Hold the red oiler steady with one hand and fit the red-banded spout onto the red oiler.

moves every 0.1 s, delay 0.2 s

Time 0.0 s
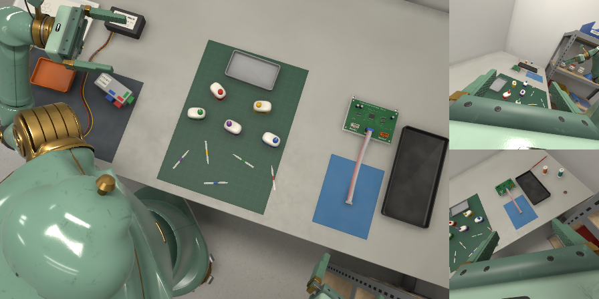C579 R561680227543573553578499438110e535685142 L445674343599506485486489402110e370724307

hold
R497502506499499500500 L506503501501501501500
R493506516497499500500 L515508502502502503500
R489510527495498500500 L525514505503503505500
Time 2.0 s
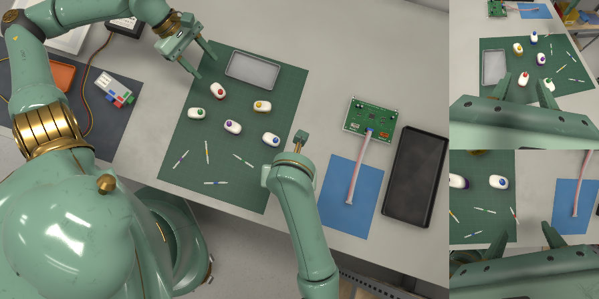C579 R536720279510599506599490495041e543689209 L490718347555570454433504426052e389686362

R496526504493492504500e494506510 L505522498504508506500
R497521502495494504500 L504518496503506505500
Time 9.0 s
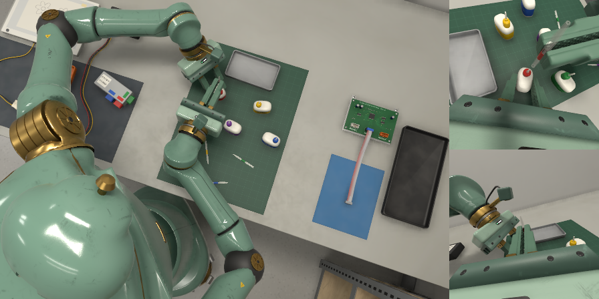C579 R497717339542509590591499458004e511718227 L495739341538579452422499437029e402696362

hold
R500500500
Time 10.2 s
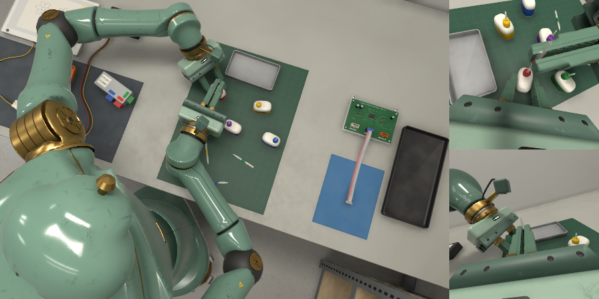C579 R498720340542507591591500458004e510719227 L495739341538579452422499437029e402696362

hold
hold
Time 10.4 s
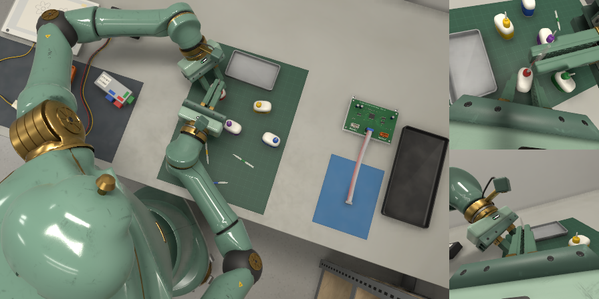C579 R498721340542507591591500458004e510719227 L495739341538579452422499437029e402696362

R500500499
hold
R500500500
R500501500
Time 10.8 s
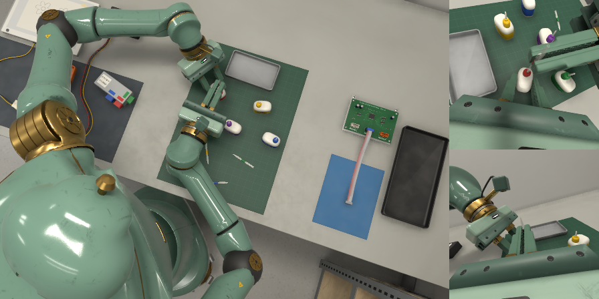C579 R498721339542507591591500458004e510719227 L495739341538579452422499437029e402696362

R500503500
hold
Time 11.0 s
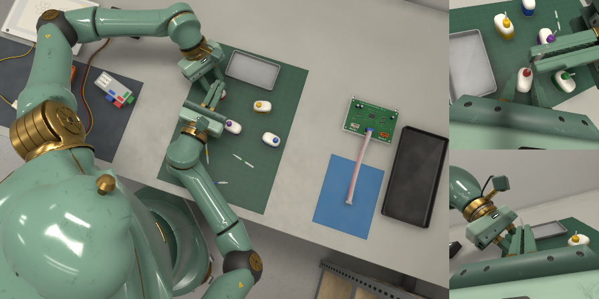C579 R498721339542507591591500458004e510719227 L495739341538579452422499437029e402696362

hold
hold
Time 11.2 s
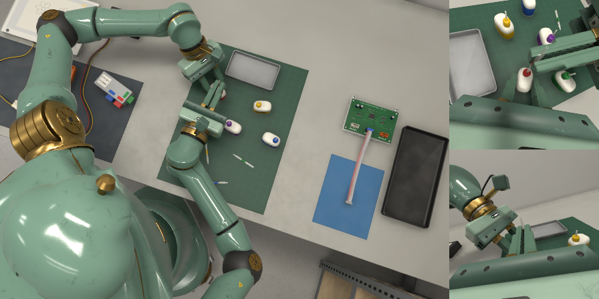C579 R498722339542507591591500458004e510719227 L495739341538579452422499437029e402696362

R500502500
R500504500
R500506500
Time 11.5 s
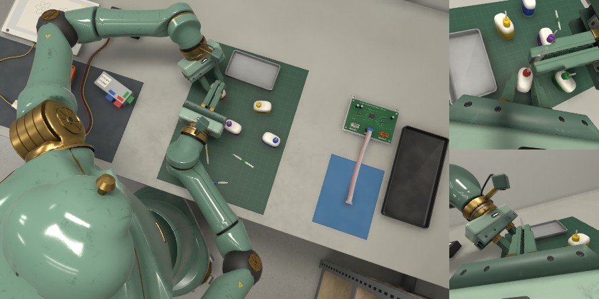C579 R498722339542507591591499458004e510719227 L495739341538579452422499437029e402696362

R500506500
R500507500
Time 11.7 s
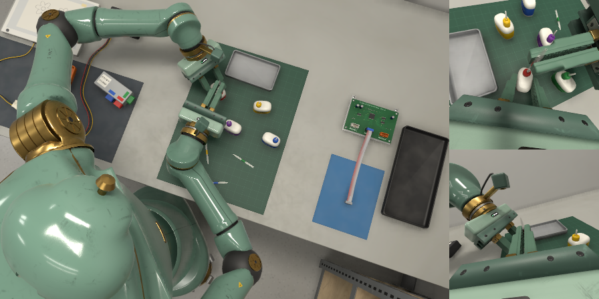C579 R498722339542507591591499458004e510720226 L495739341538579452422499437029e402696362

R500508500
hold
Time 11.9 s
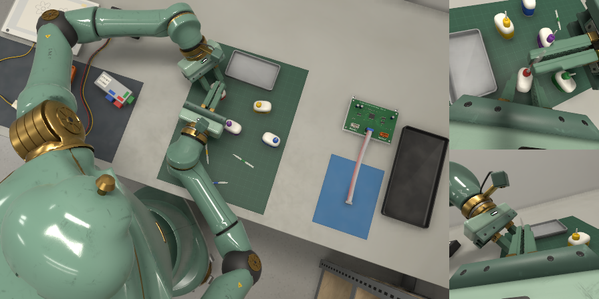C579 R498723339542506591591499458004e509720226 L495739341538579452422499437029e402696362

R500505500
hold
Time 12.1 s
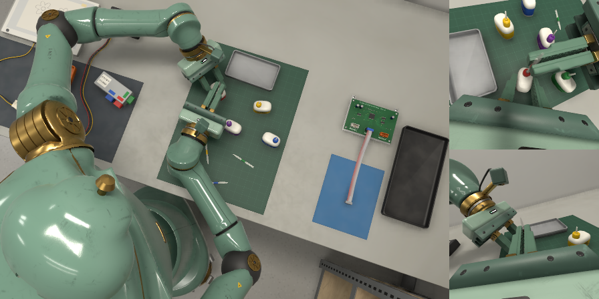C579 R498724339542506591591499458004e509720226 L495739341538579452422499437029e402696362

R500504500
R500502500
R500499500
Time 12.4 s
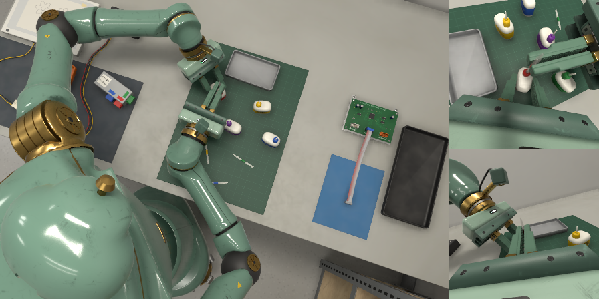C579 R498724339542506591591499458004e509720226 L495739341538579452422500437029e402696362

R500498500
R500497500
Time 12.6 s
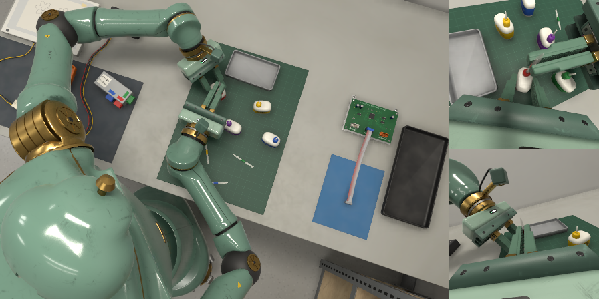C579 R498724339542506591591499458004e509720226 L495739341538579452422499437029e402696362

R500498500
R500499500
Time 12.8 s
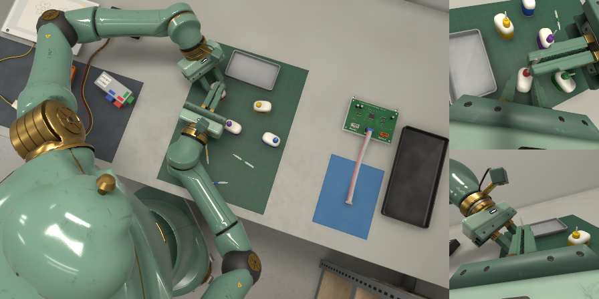C579 R498724339542507591591499458004e510720226 L495739341538579452422499437029e402696362

hold
hold
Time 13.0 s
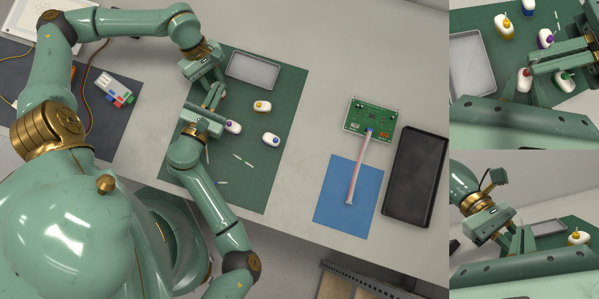C579 R498724339542507591591499458004e510720226 L495739341538579452422499437029e402696362

R500499500501500500513 L500500499501500500520
hold
R500500500500500500500
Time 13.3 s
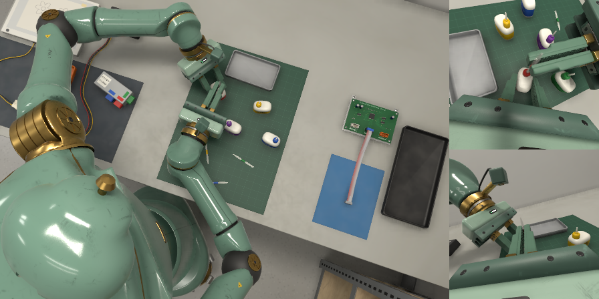C579 R498724340542507591591500458004e509720226 L495739341538579452422500437031e402696362

hold
R499497495 L498496502
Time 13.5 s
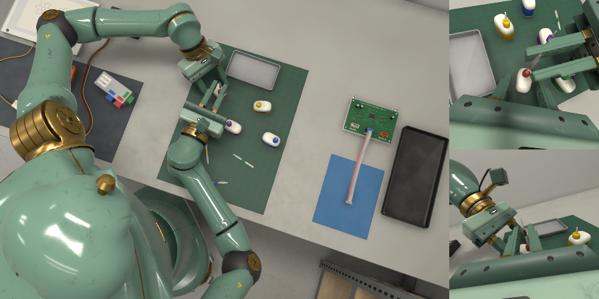C579 R498724340542507591591500458017e509720226 L495739341538579452422500437049e402696362

R497493487 L495489505
R500486479 L492479509
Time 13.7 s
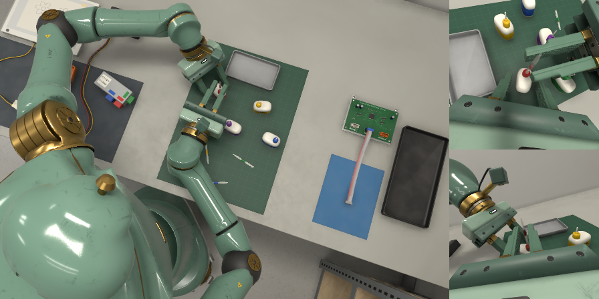C579 R498723339542507591591500458017e510720226 L495739341538579452422500437049e402696363

R506479473 L490470512
R512476471 L490466512
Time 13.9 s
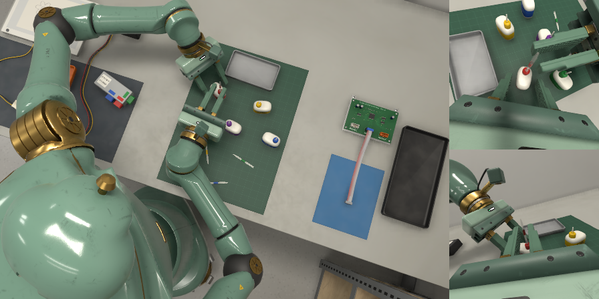C579 R498720334542507591591500458017e512721223 L493734343538579453422500437049e400692364

R517474472 L490465511
R519476476 L492467509
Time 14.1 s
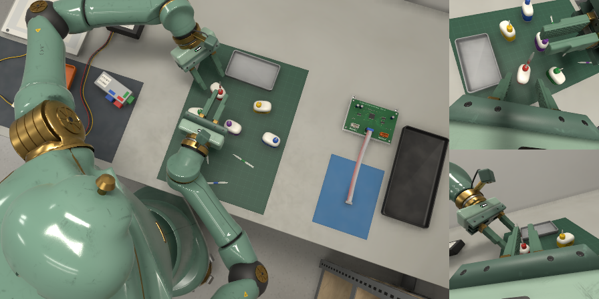C579 R500715328542507591591500458017e516721218 L491727346538579453422500437049e398687365

R518479481e519491485 L494471508
R513485488 L496480505
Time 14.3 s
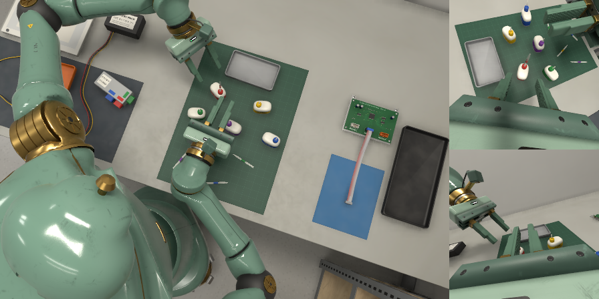C579 R504710322542507591591500458017e520720213 L489719348538579453422500437049e396682366

R506493495 L498491502
L499498500
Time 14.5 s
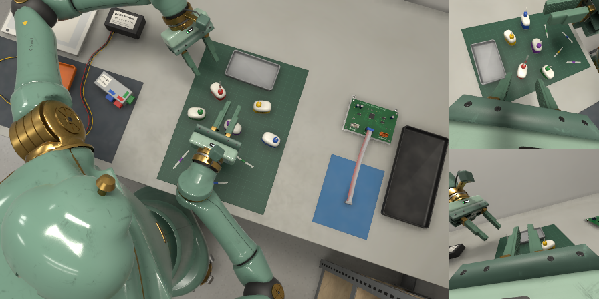C579 R508706320542507591591500458017e523718211 L488714349538579453422500437049e396680366

hold
hold
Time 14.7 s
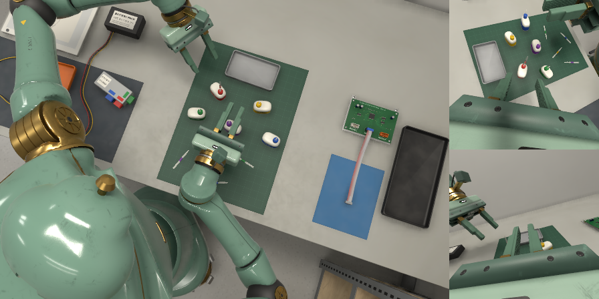C579 R508706319542507591591500458017e524718211 L488714349538579453422500437049e396680366

hold
hold
